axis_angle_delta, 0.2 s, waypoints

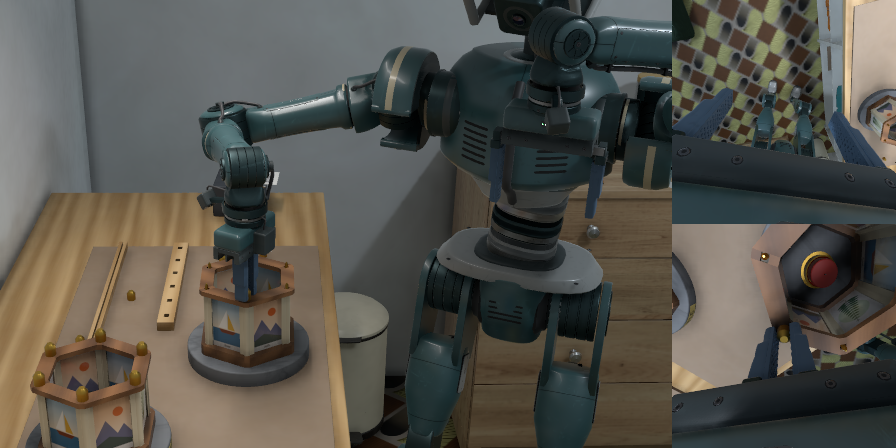R 421 -345 173, 1 -1 -100, -100 8 -1, 15. L 486 113 439, 0 0 -100, 0 -100 0, 110. Base. Camera 1663 298 934, -84 -33 -42, -38 93 2

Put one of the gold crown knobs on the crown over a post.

right position: 0.0 0.0 -0.1; gripper: 3.6
left position: 0.0 0.0 0.0
base: 0.0 0.0 0.0
